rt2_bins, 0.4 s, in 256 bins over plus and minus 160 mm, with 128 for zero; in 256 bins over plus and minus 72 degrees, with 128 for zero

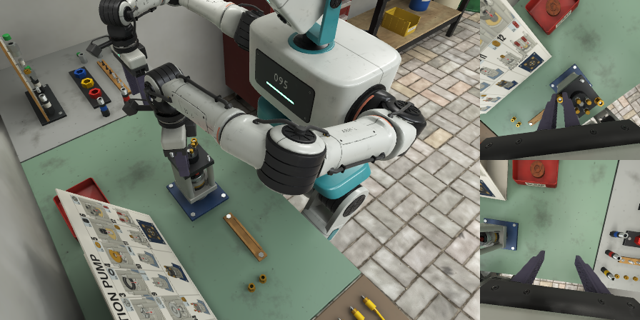R 377 -361 192, 0 0 -100, 4 -100 0, 77. L 401 -50 182, 0 0 -100, -49 -87 0, 14. Base. Camera 574 458 815, -36 -54 -76, -82 57 -1

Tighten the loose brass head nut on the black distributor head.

0 128 128 128 128 128 128 101 128 128 128 128 128 37 255 128 128 128
